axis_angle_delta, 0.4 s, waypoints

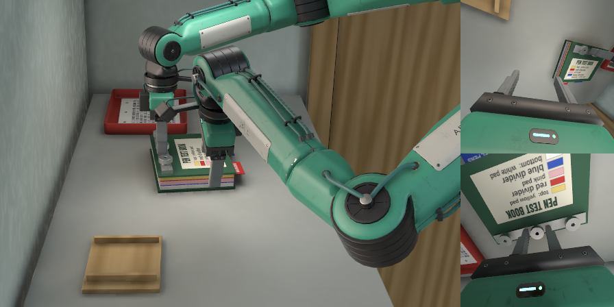R 720 -199 61, 0 1 -100, -12 99 1, 35. L 605 30 122, 9 -37 -93, 22 -90 38, 75. Base. Camera 538 1274 668, 2 -92 -39, -100 -4 3

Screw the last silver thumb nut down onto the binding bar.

right position: 0.0 0.0 0.0; rotation: 0.02 -0.01 -1.00 4.0
left position: 0.0 0.0 0.0
base: 0.0 0.0 0.0
